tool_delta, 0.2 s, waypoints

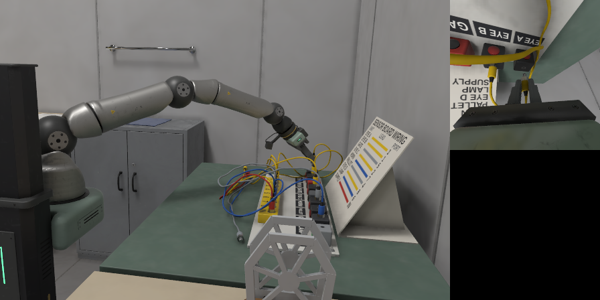R 324 317 1410, 67 73 14, -19 -1 98, 14. Base. Camera 413, 1 21 98, 100 -3 0

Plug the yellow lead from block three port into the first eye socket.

R505500505500500500486
